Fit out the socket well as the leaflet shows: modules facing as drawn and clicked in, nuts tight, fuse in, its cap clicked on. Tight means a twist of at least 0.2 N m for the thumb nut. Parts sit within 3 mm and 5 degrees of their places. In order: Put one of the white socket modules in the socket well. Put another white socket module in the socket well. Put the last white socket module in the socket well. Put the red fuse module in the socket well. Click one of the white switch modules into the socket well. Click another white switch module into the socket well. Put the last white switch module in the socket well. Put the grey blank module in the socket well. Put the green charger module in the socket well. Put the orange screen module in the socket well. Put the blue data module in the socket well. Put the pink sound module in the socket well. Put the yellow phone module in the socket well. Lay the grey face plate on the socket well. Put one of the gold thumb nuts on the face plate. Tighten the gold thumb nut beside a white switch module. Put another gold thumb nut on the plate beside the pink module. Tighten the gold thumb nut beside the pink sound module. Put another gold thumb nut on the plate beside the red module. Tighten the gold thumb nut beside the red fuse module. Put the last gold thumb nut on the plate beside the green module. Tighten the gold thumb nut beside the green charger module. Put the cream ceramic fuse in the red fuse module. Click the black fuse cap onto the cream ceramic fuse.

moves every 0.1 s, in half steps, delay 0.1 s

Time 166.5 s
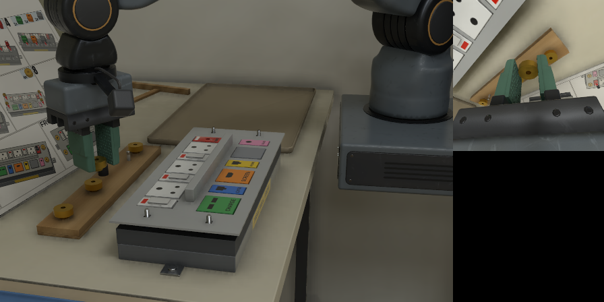C521 R459570432500600500434500425025e527499478

R534500462500396500500
R536500460498396500500
R541500456498402500500
R543500450500412500500
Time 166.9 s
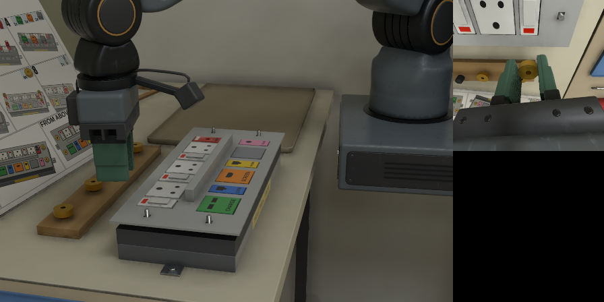C521 R467570423500600500507500400025e531498474

R539502454500442500500
R532506464498474500500
R521512479498492500500
R511516489
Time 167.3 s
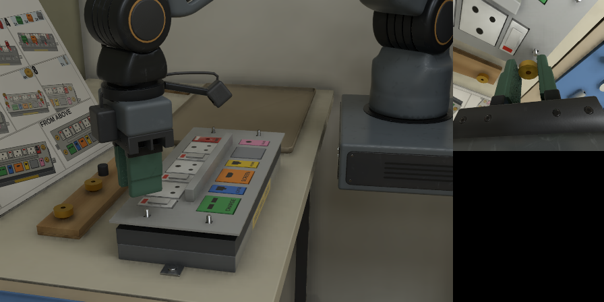C521 R475571414500600500549500413025e535498470

R502512496
R500504500500500500500
hold
hold
hold
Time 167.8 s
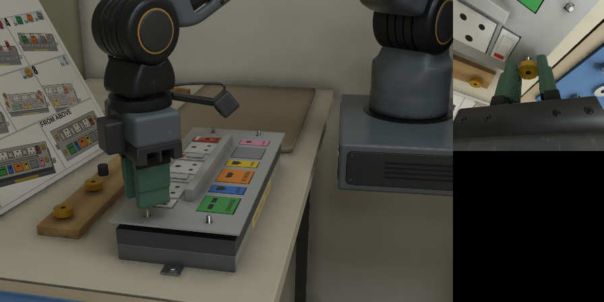C521 R477573412500600500551500414025e535498469

R498502502
R496506502
R498508502
R500506502
R500506502
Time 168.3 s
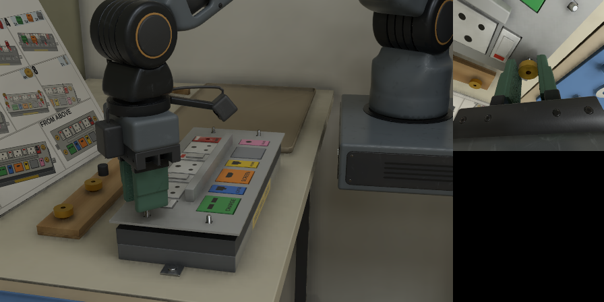C521 R476575413500600500551500414025e535499469

R500508500
R500508500
R500508500
hold
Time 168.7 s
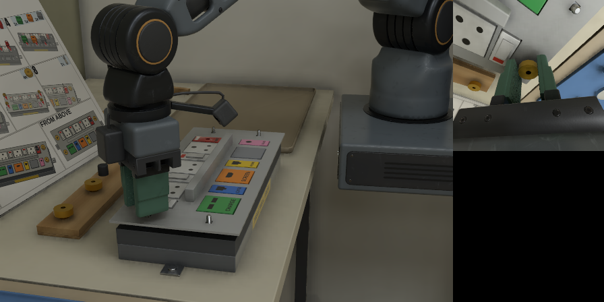C521 R477576413500600500551500414025e534500469

hold
R500502502500548500500
R500502502502598500500
R500502502502616500500
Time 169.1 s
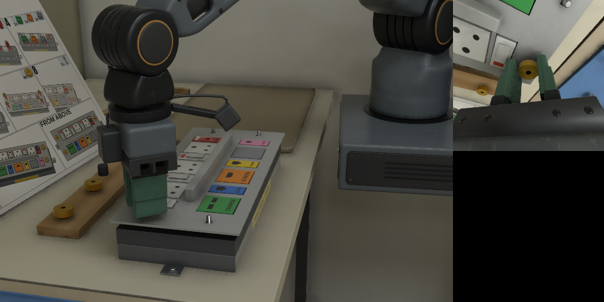C521 R477576413500600500528500404025e534500469

R500502502502618500500
R500502502502618500500
R500502502502618500500
R500502502502618498500
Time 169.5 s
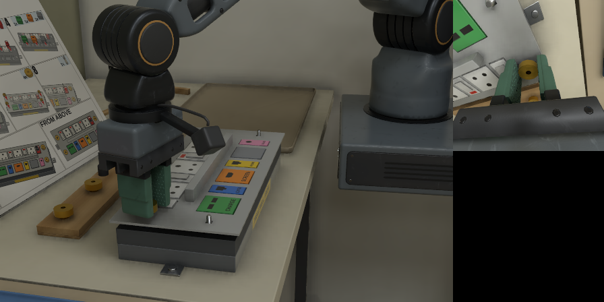C521 R477576413499600500444499417025e534499469

R500502502502616498500
R500502502502618498500
R500502502502618498500
R500502502500618498500
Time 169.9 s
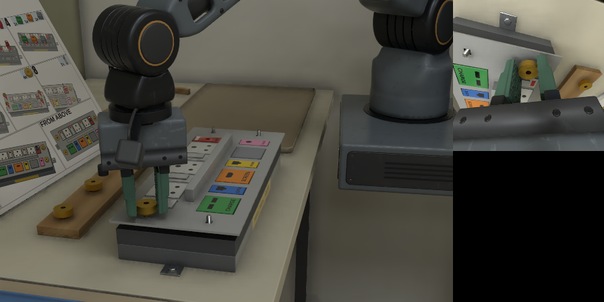C521 R477576413499600500400499490025e534500469

R500502502500618498500
R500502502500620498500
R500502502500618498500
R500500502500618498500
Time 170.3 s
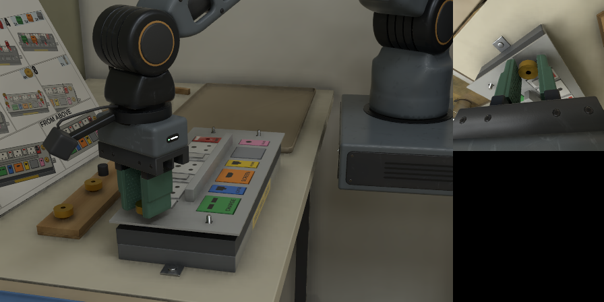C521 R477576413499600500429500571025e535500469

R500500502500618498500
R500500502500618500500
R500500502500618500500
R500500502500618498500
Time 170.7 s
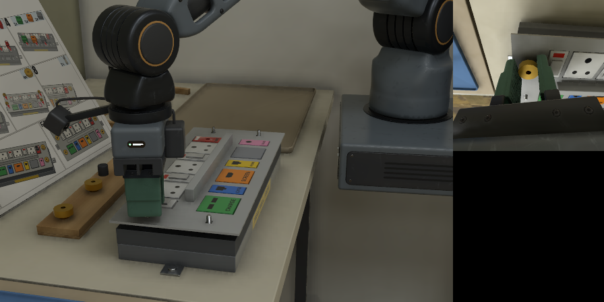C521 R477576413499600500509500600025e535500469

R500500502500618500500
R500500502502618500500
R498500502502618498500
R500500502500618500500
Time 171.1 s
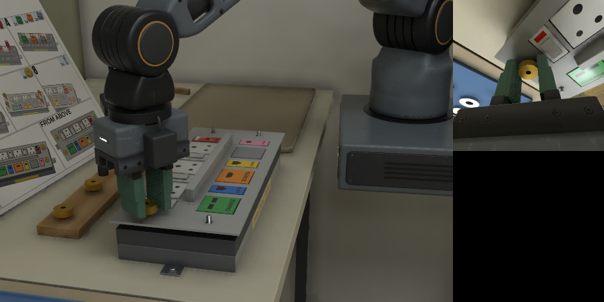C521 R477576413500600500583500556025e534500469

R500500502500618500500
R500500502500618500500
R500500502502610500510
R500500502502580498500
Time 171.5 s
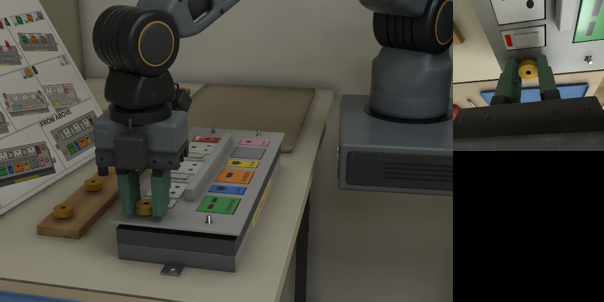C521 R477576413499600500596500472025e534499469

hold
R500500502500468500500
R500500500498412500500
R500500498498386500500
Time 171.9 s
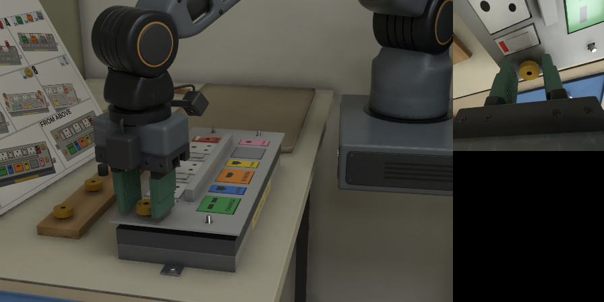C521 R476577413500600500595500468035e534500469

R500500500500382500500
R500500500500382500500
R500500500500382500500
R500500500498382500500
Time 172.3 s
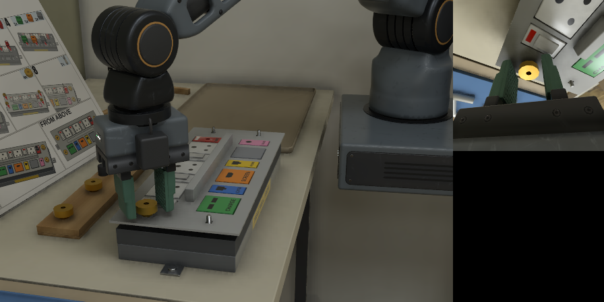C521 R476577413500600500585500553035e534500468

R500498500498382500500
R500498502500382500500
R500500500500382500500
R500500500500382500500
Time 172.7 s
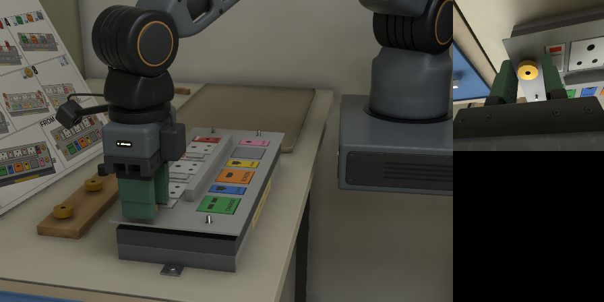C521 R476576413500600500513500599035e534500469

R500500500500382500500
R500500500500382500500
R500500500500382500500
R500500500500382500500
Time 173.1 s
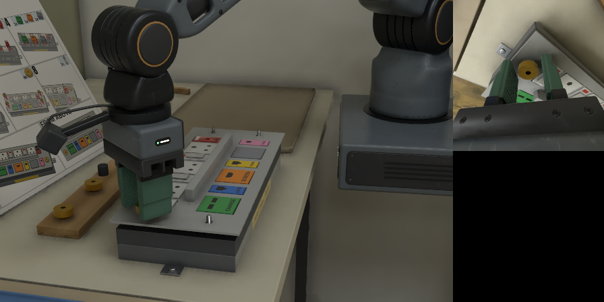C521 R476576413500600500432500573035e534500468

R500500500498382500500
R500500500498382500500
R500500502500382500500
R500500502500382500500
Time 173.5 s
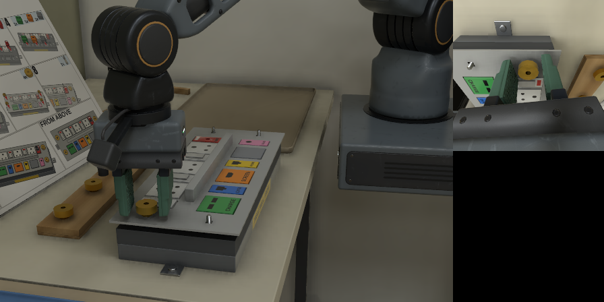C521 R476577413500600500400500494035e534500469

R500500500500382500500
R500500500500382500500
R500500500500382500500
R500500500498382500500
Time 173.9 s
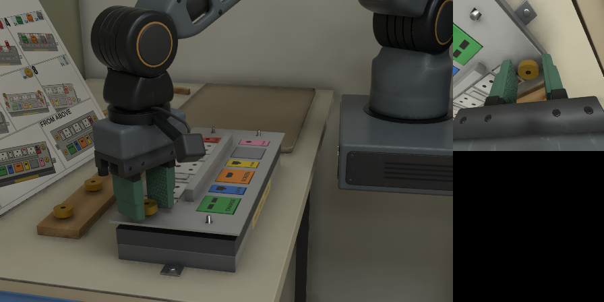C521 R476577413500600500442500419035e534500468

R500500500498382500500
R500498502500382500500
R500498500500390500465
R500500500498420500500
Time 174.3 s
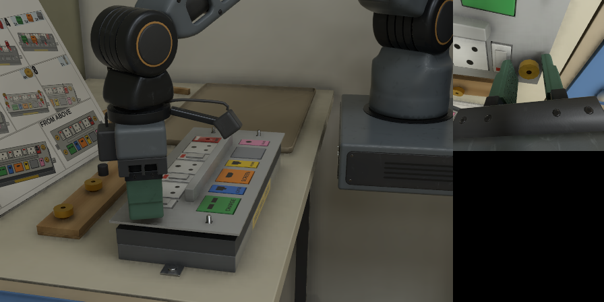C521 R476576413500600500525500403035e534500468

R500500500498458500500
R500500502500484500500
R500500500
hold
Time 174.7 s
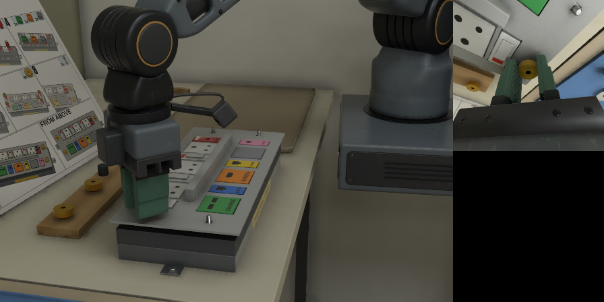C521 R476576412500600500552500415023e534500469

hold
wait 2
R500500502500550500500
R500500502500598500500
R500500502502616500500
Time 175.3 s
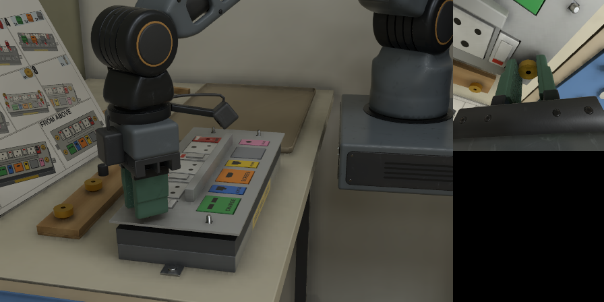C521 R476576412500600500539500408023e534500469

R500500502502618500500
R500500502502618500500
R500500502502618500500
R500500500502618500500
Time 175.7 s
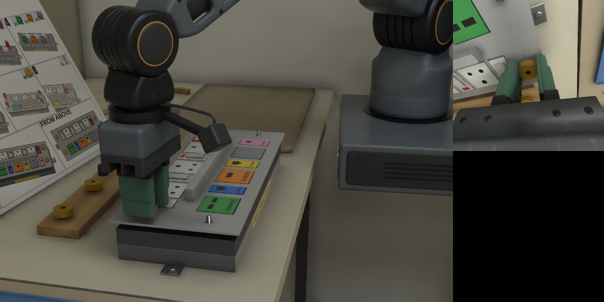C521 R476576413500600499455499411023e534500469

R500500500502618498500
R500500500502618498500
R500500500500618498500
R500500500500618498500
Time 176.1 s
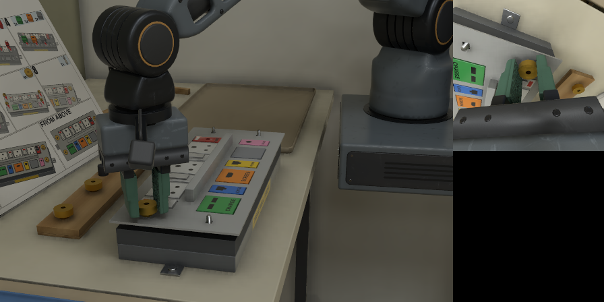C521 R477577413499600500402499479023e534500469

R498500500500618498500
R498500500500618500500
R498500500500620500500
R498500500500620500500
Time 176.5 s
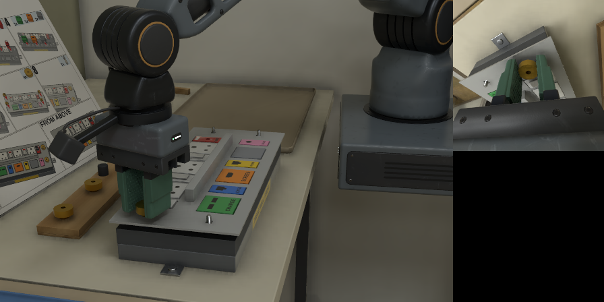C521 R477577413499600500421500561023e534500468

R498500500500618500500
R498500502500618500500
R498500502500618500500
R498500502500618498500
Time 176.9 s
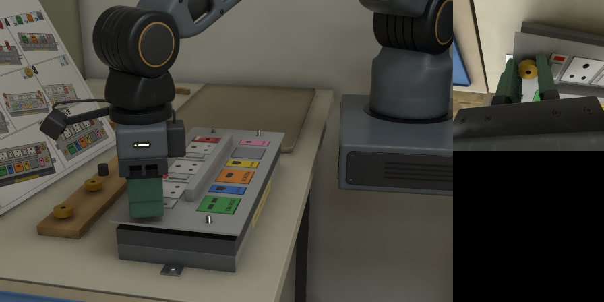C521 R477577413499600500498500600023e534500469

R498500502500618498500
R498500502502618500500
R498500502502618500500
R498500502502618500500
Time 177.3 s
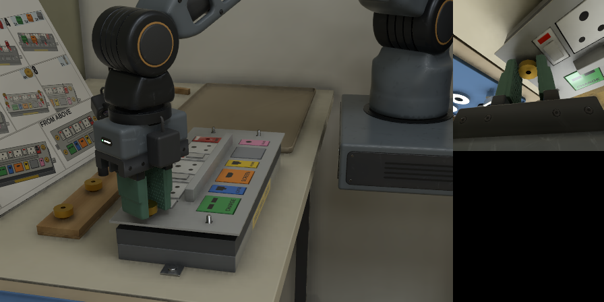C521 R477577412500600500576500565023e534500469

R500500502500618500500
R500500502500618500500
R500502502500612500511
R500500502500578500500
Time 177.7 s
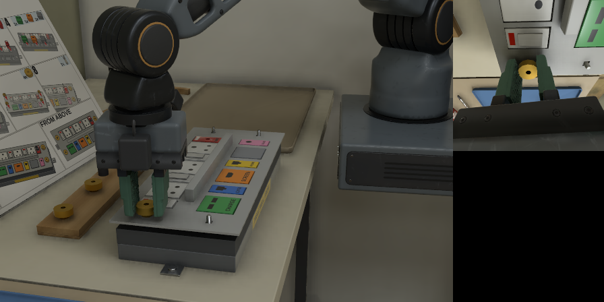C521 R477577412499600500598500482023e534500469

R500500502500534498500
R500500502500468500500
R500500502500412500500
R500500500500386500500
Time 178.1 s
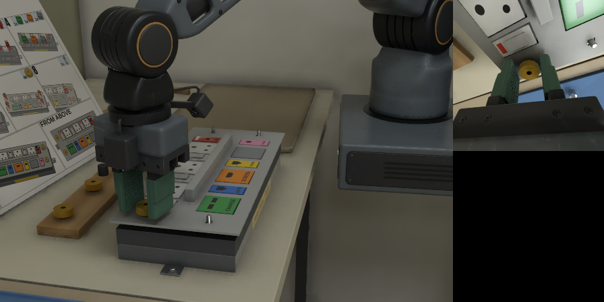C521 R476577413500600500591500459034e534500469

R500500500500382500500
R500500500500382500500
R500500500500382500500
R500500500500382500500
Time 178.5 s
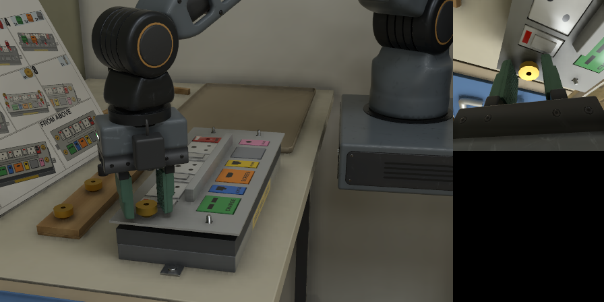C521 R476577413500600500590500543034e534500469

R500500500498382500500
R500500500498382500500
R500500500500382500500
R500500500500382500500
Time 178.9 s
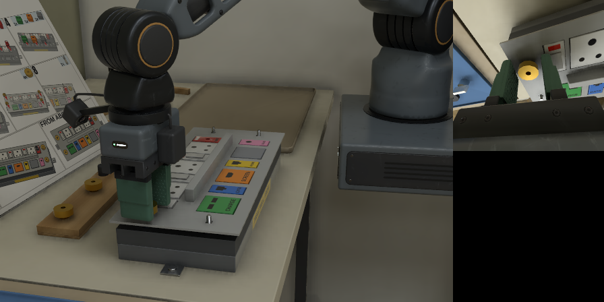C521 R476577413500600499524501597034e534500469

R500500500500382500500
R500500502500382500500
R500500500500382500500
R500500500500382500500
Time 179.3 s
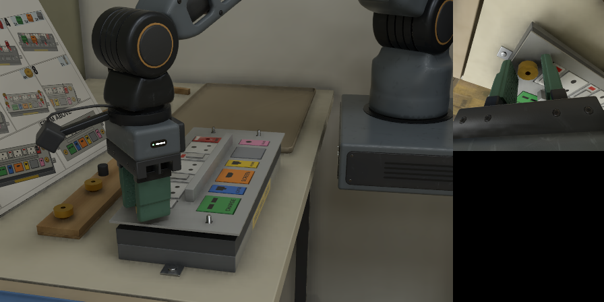C521 R476577413500600500440500580034e534500469

R500500500500384500500
R500500500500382500500
R500500500500380500500
R500500500500382500500
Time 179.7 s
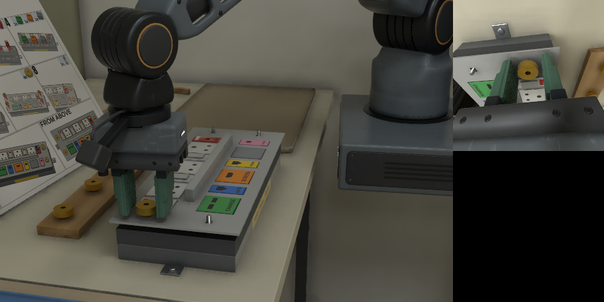C521 R476577413500600500400500505034e534500468

R500498500498382500500
R500500500498382500500
R500500502500382500500
R500500502500382500500
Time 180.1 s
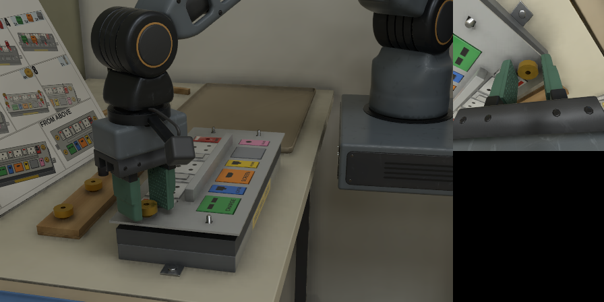C521 R476577413500600500433500426034e534500468

R500500500500382500500
R500500500498382500500
R500500500498388500466
R500498500500422500500
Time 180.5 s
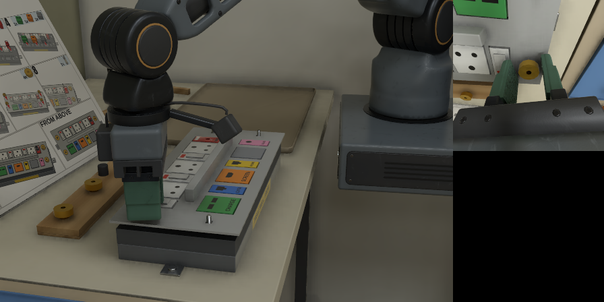C521 R476577413500600500515500401034e534500468

R500498500500458500500
R500500500500482500500
hold
hold
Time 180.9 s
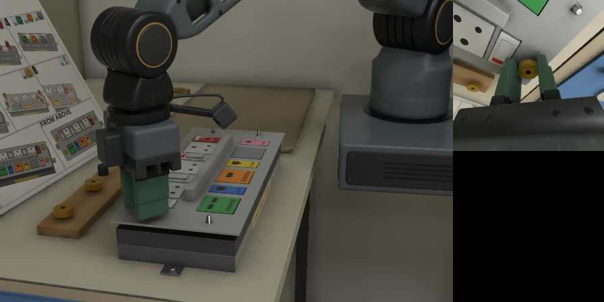C521 R476577412500600500552500415024e534500468

hold
hold
R500500502500550500500
R500500502500598500500
R500500502500616500500
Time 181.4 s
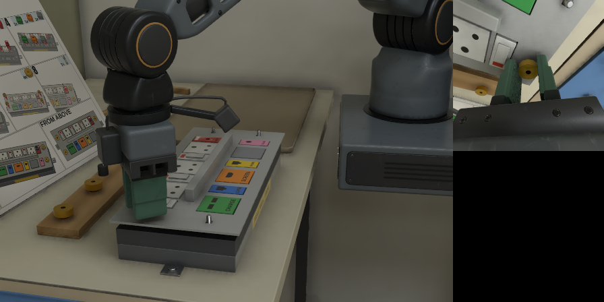C521 R476577412500600500529500404024e534500468

R500500502500618500500
R500502500502620500500
R500502500502618500500
R500502500502618500500
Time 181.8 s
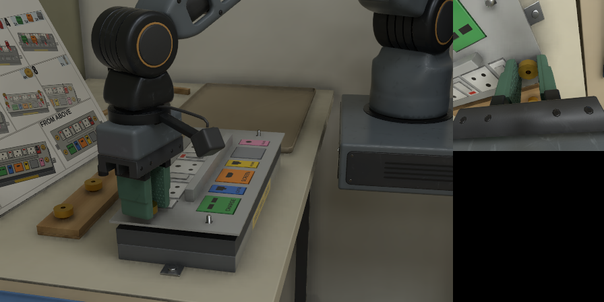C521 R476577413500600500445500417024e534500469

R500502500502618500500
R500502500502618500500
R500502500500618498500
R500502500500618498500
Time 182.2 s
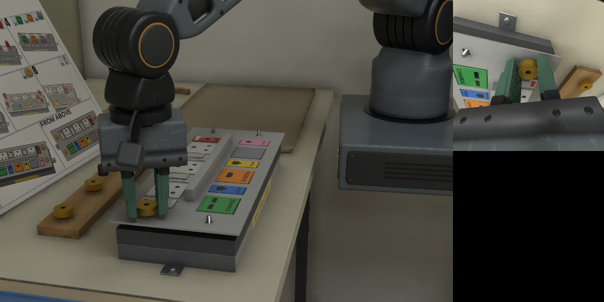C521 R477577413499600500401499490024e534500469

R498502500500618498500
R498502500500618500500
R498502500500618500500
R498502500500618500500
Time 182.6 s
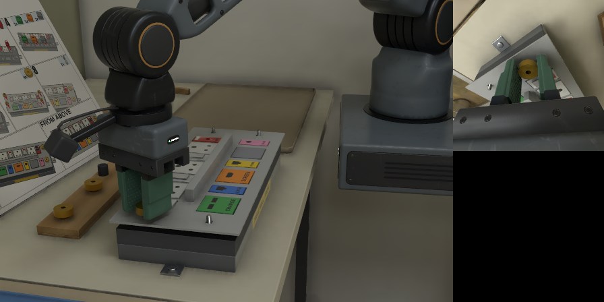C521 R477577413499600500429500570024e534500469

R498502500500618500500
R498502500500618500500
R498502500500618498500
R498502502500618498500
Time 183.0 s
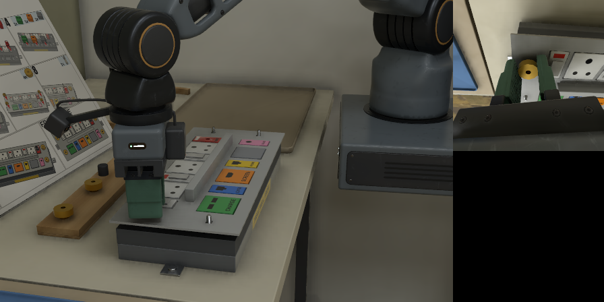C521 R477577413499600500509500600024e534500468

R498502502502618500500
R498502502502618500500
R498502502502618500500
R498502502502618500500
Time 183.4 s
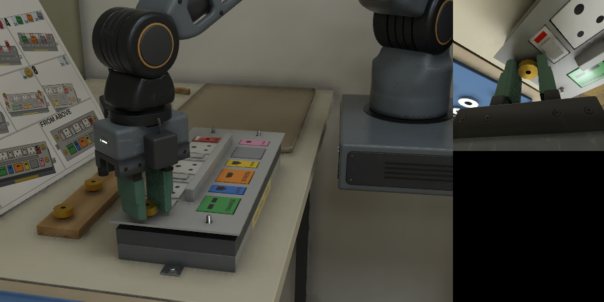C521 R477577412500600500583500556024e534500468

R498502502502618500500
R498502502502618500500
R500502502500612500510
R500502502500580500500
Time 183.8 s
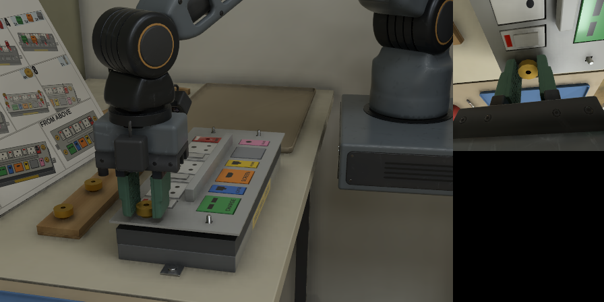C521 R476577412499600500596501472024e534500468

R500502502502534498500
R500502502502470498500
R500502502500418500500
R500500502498394500500
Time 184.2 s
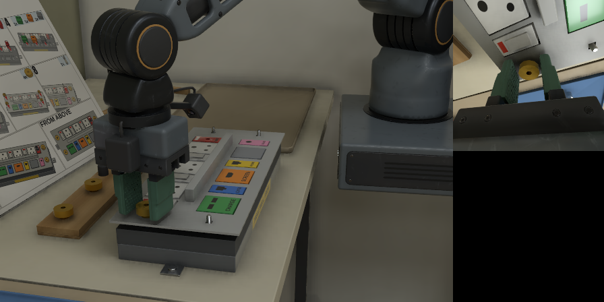C521 R476577413500600500594500466034e534500468

R500498500500390500500
R500498500500390500500
R500500500500390500500
R500500500498390500500
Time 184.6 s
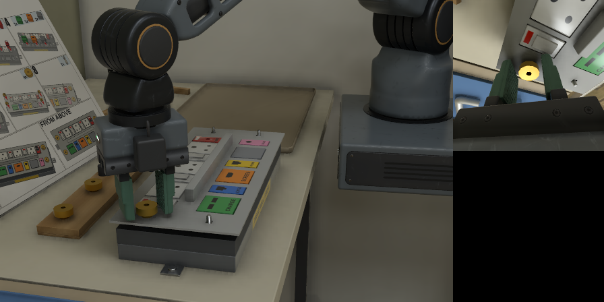C521 R476577413500600500589500546034e534500468

R500500500498388500500
R500500500500390500500
R500500500500390500500
R500500500500392500500
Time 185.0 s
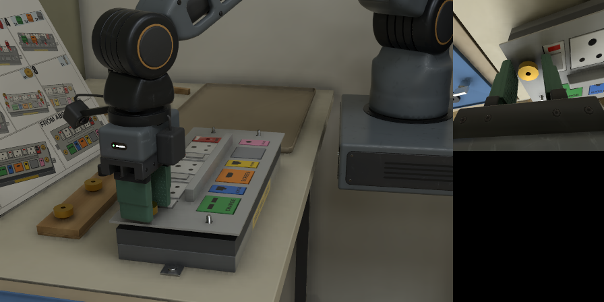C521 R476577413500600500527500596034e534500469

R500500500500390500500
R500498500500390500500
R500500500500390500500
R500500500500390500500
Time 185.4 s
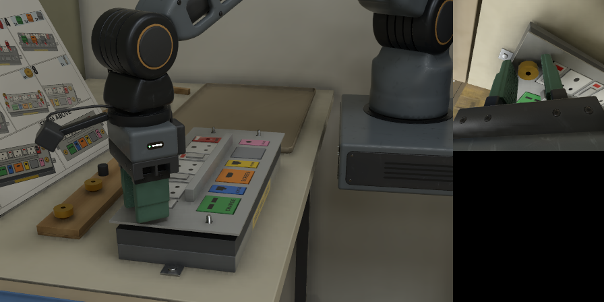C521 R476577413500600500448500585034e534500468

R500500500500396500466
R500500500500428500500
R500500502500460500500
R500500502500484500500
